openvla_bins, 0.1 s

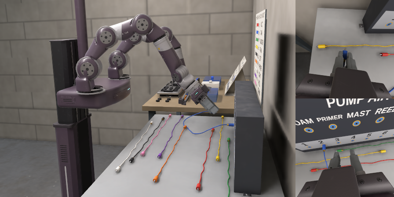R 298 50 1395, 68 72 -10, -27 12 -96, 29. L 349 62 1727, 67 73 -13, -44 24 -87, 12. Base. Camera 510, -3 -98 -21

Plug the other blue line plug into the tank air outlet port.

128 128 127 128 128 128 79 127 120 111 131 124 125 0 128 128 128
